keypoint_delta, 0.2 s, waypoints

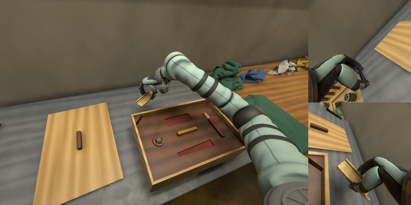R 4 382 423, 0 100 2, -85 -1 53, 31, tips 13 17 105, 17 61 105, 3 61 106. L -483 353 161, 1 100 -1, 37 -1 -93, 30, tips 12 -18 104, 18 -61 105, 3 -61 105. Base. Head -22 33. Camera 526, 6 71 70, 100 -8 0

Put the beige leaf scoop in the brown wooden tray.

R549492474484499498519500496t501514497i500492498m500494499 L500500500499500504502499496t500500500i500500500m500500500 E500500
